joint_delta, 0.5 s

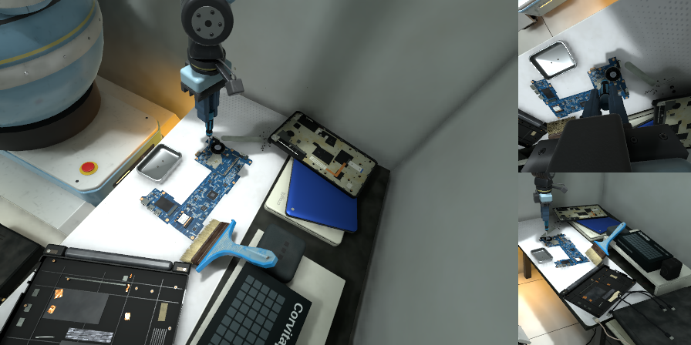R joints -17 69 -9 127 -23 -19 -131, 564 55 141, 3 -1 -100, 23 97 0, 17. Camera 796 -333 595, -11 56 -82, 89 43 17

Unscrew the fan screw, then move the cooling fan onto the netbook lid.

R583490590485813552812483
